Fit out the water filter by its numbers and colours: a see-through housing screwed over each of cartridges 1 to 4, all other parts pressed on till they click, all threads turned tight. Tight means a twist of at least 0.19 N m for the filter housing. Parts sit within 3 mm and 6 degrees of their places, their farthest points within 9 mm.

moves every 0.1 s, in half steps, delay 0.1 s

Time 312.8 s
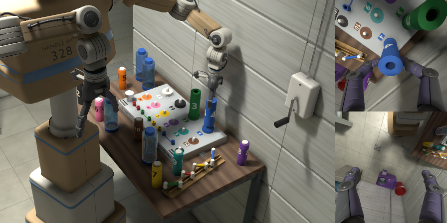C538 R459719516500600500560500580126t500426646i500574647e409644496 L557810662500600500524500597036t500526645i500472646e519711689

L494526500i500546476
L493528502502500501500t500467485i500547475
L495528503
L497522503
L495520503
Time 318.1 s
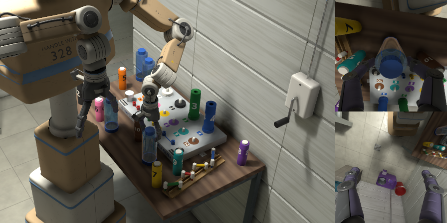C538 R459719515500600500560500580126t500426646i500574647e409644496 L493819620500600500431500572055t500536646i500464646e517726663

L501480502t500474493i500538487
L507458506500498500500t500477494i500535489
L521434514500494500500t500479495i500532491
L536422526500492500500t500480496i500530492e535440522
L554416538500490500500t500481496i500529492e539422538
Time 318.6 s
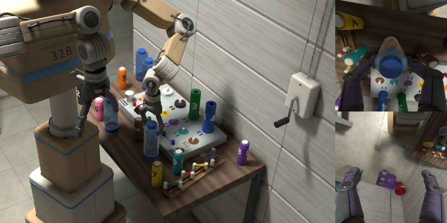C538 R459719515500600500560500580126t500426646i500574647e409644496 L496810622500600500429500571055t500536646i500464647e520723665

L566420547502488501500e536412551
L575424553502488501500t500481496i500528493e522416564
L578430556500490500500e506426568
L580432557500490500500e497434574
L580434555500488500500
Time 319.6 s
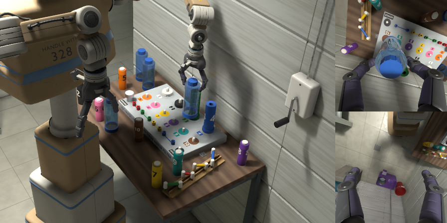C538 R459719516500600500560500580126t500426646i500574647e409644496 L537775648499600499417500556055t500536646i500464647e523688695

L580444555501488498500e493462511
L573468553501490498500e498476499
L565490545502490499500e507486489
L540514529502490499500
L517522513502492499500
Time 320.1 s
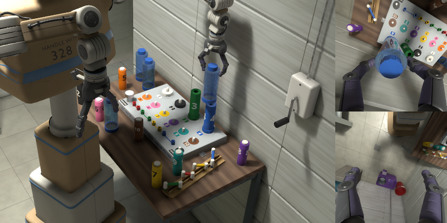C538 R459719516500600500560500580126t500426646i500574647e409644496 L556767661499600500412500547055t500536646i500464647e521680698

L501516502
L496504499
hold
hold
hold
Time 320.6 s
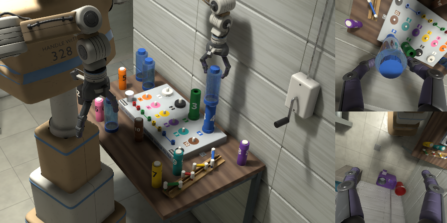C538 R459719516500600500560500580126t500426646i500574647e409644496 L557771662500600500411500545055t500536646i500464647e522681697

hold
hold
hold
hold
L496506499
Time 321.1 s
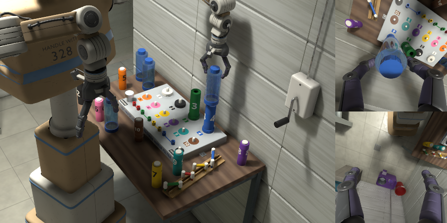C538 R459719516500600500560500580126t500426646i500574647e409644496 L557771662500600500411500545055t500536646i500464647e522681697

L498520501
L497544503
L496562501
L496582499
L496596499
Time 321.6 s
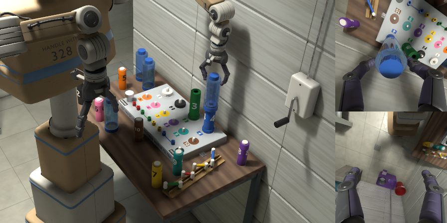C538 R459719516500600500560500580126t500426646i500574647e409644496 L557782662499600500411499545055t500536646i500464647e523684695

L496604501
L496600501
L496570501
L498538499
L498520499
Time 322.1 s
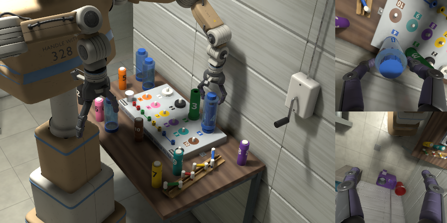C538 R459719516500600500560500580126t500426646i500574647e409644496 L557805662499600500411499545055t500536646i500464647e526696687

L496514499499502498500
L497506497499512498500
L496500499500526500500
L496500499500560500500e509494482
L496500499500594500500
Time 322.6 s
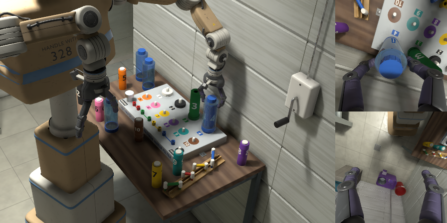C538 R459719516500600500560500580126t500426646i500574647e409644496 L557808662500600500417500556055t500536646i500464647e526698685

L496500499500614500500
L496500499500616500500e503502490
L496500499500620500500
L494500500500618500500e499506498
L494498500500618500500
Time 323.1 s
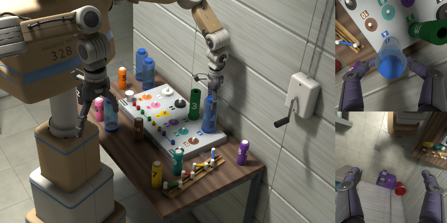C538 R459719516500600500560500580126t500426646i500574647e409644496 L558808662500600500501500600055t500536646i500464647e527696683

L494500500500618500500e499504498
L494500500500618500500
L494498500500616500500e501504496
L496498501500618500500
L496500501500616500500e502506494
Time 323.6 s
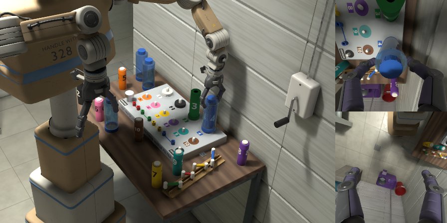C538 R459719516500600500560500580126t500426646i500574647e409644496 L558808662500600500586500551055t500536646i500464647e527696683

L496498501500616500500
L496498501500616500500e501506496
L496498501500618500500
L496498501500618500500e501506496
L496498501500616500500
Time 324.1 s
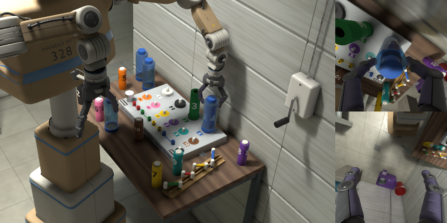C538 R459719516500600500560500580126t500426646i500574647e409644496 L557808662501600500588499453055t500536646i500464647e527696684

L496498501500614500500e502506494
L496498501500618500500
L496498501500616500500e502506494
L496498501500618500500
L496498501500616500500
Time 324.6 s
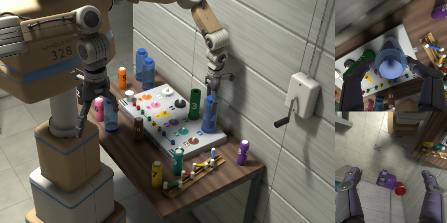C538 R459719516500600500560500580126t500426646i500574647e409644496 L557808662500600500506500400055t500536646i500464647e527696683

L496498501500616500500
L496498501500608500500
L496498501500572500500
hold
hold
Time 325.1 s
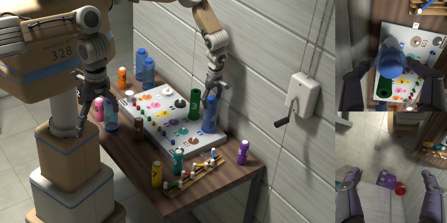C538 R459719516500600500560500580126t500426646i500574647e409644496 L557809662500600500431500428055t500536646i500464647e528694682

L496498499501500498500
hold
L496498499500500500500
hold
hold
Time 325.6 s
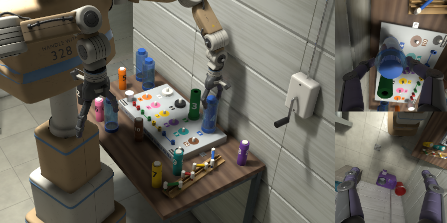C538 R459719516500600500560500580126t500426646i500574647e409644496 L557809662500600500430500428055t500536646i500464647e528694682

L496496499500494500500t500487498i500521496
L496496501500484500500t500495499i500507499
L496496501500446500500t500501500i500499500
L496496501502406501500t500503500i500497500
L498496501502386501500t500504500i500496500
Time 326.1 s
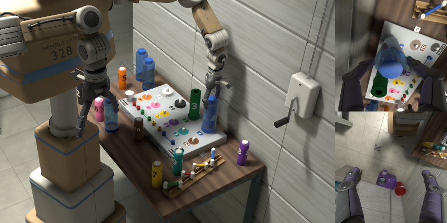C538 R459719516500600500560500580126t500426646i500574647e409644496 L557808662500600500450500413059t500538646i500462647e528694682

L498496499501382498500i500497500
L498496499501384498500
L496496499500380500500
L498496499500382500500
L496496501500382500500
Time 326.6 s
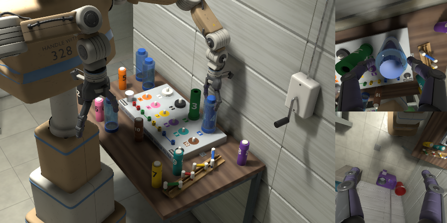C538 R459719516500600500560500580126t500426646i500574647e409644496 L557808662500600500550500413065t500541646i500459647e526698685

L496496501502382501500
L496496499502382501500
L497496497500384500500
L498496499501384498500
L498496501500384500500
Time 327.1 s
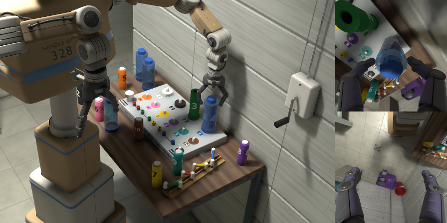C538 R459719516500600500560500580126t500426646i500574647e409644496 L557808662500600500600500499065t500541646i500459647e524701687

L498496501500382500500
L496496499500380500500e499508498
L496496499500380500500
L496496499500382500500
L496496501502380501500
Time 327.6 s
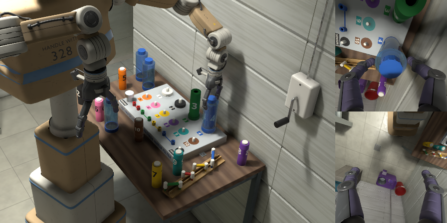C538 R459719516500600500560500580126t500426646i500574647e409644496 L557808662500600500551500586065t500541646i500459647e523704688

L496496499500382500500
L498496499501382498500
L498496501500382500500
L496496499500384500500
L496498499500382500500
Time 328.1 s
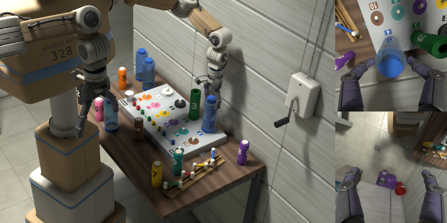C538 R459719516500600500560500580126t500426646i500574647e409644496 L557808662500600500451500587065t500541646i500459647e521707689

L496498499500382500500e499508496
L496496501500384500500
L496494501501380498500
L496496501500382500500
L496496499500392500500
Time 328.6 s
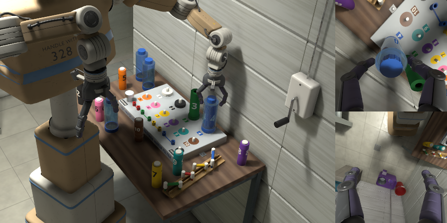C538 R459719516500600500560500580126t500426646i500574647e409644496 L557808662500600500400500501065t500541646i500459647e520710690

L496496499500428500500
hold
hold
hold
L498496501500504500500t500495500i500505500
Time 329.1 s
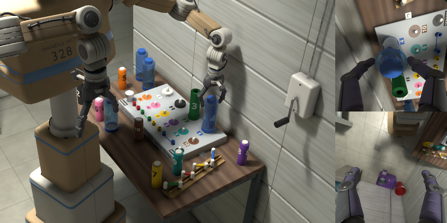C538 R459719516500600500560500580126t500426646i500574647e409644496 L557808662500600499408500460065t500541646i500459647e519711690

L498496501500516500500
L496496499500554500500t500495500i500505500
L496498499501592498500t500497500i500504500
L498498501501612498500t500487498i500519496
L498496501500618500500t500477494i500534490
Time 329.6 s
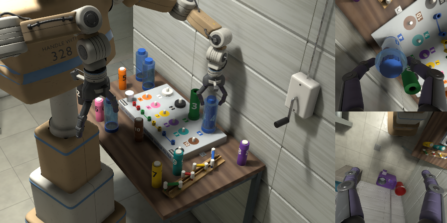C538 R459719516500600500560500580126t500426646i500574647e409644496 L557808662500600500400500504058t500538646i500463647e520711690

L498496501500618500500t500472492i500540486
L496496499500618500500t500474493i500538487e511486489
L496496501500618500500i500536488
L496496501500616500500t500477494i500533490
L496496501500616500500t500479495i500531491
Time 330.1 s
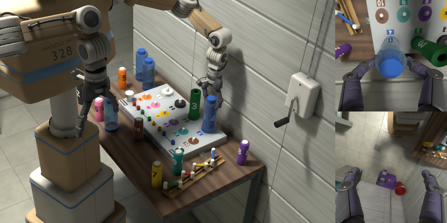C538 R459719516500600500560500580126t500426646i500574647e409644496 L557809662500600500452500588055t500535646i500464646e521707689

L496496501500620500500t500481496i500529492
L496496501500618500500i500528493
L496496501500616500500t500482496
L496496501500618500500i500528493
L496496501500620500500
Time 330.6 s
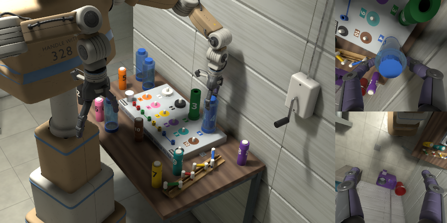C538 R459719516500600500560500580126t500426646i500574647e409644496 L558809662500600500551500586055t500536646i500464647e523705688

L496498501500618500500e510486486
L496498501501616498500
L495496503500618500500
L495496503500618500500
L495498503500620500500
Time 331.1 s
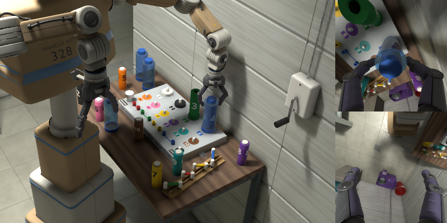C538 R459719516500600500560500580126t500426646i500574647e409644496 L557809662500600500600500499055t500536646i500464647e524702687

L495498503501616498500
L495498503501618498500
L495498503500616500500
L497498503500616500500
L498498501500616500500e509486482
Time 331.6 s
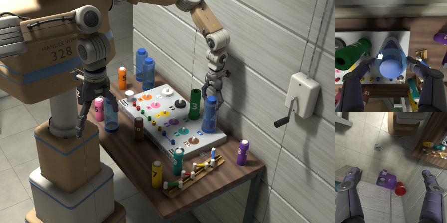C538 R459719516500600500560500580126t500426646i500574647e409644496 L557809662500600500550500413055t500536646i500464647e525699685

L498498501500618500500
L498498501501616498500
L496498501501618498500
L496498501500610500500
L498498501500570500500
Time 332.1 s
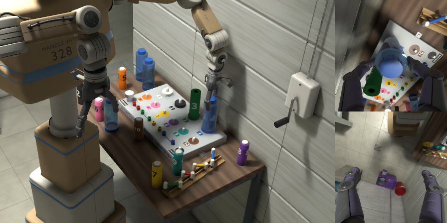C538 R459719516500600500560500580126t500426646i500574647e409644496 L557809662500600500451500413055t500536646i500464646e527696683

L498496499500528500500
hold
hold
L496496499500496500500t500486498i500520496
L496496499500484500500t500495499i500507499
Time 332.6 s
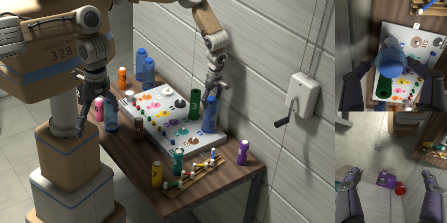C538 R459719516500600500560500580126t500426646i500574647e409644496 L557809662500600500433500425055t500536646i500464646e528695682

L496496499500446500500t500501500i500499500
L496496499500408500500t500503500i500497500
L498496501501386498500t500504500i500496500
L498496501501382498500
L496496499500382500500
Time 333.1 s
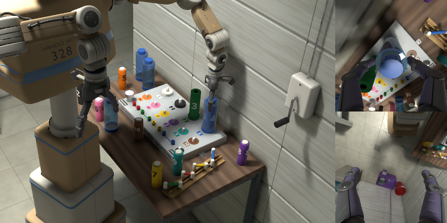C538 R459719516500600500560500580126t500426646i500574647e409644496 L557809662500600500493500400063t500541646i500461647e527697683

L496496499500382500500
L496496501500382500500
L498496501500384500500
L498496499500382500500e499508496
L496496499502382501500
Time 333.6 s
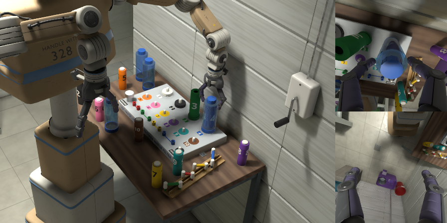C538 R459719516500600500560500580126t500426646i500574647e409644496 L557809662500600500583500444065t500541646i500459647e525700686

L497496497500382500500
L496496499500384500500
L498496501500382500500
L496496501502380501500
L496496499502382501500
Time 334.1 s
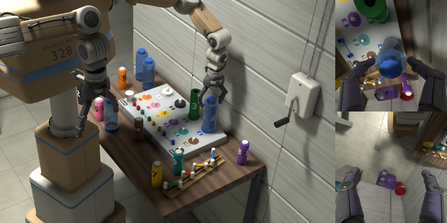C538 R459719516500600500560500580126t500426646i500574647e409644496 L557809662500600500590500544065t500541646i500459647e524703687

L496496499500382500500
L498496499501380498500
L498496499501384498500
L496496499500384500500
L496496499500380500500e499508496
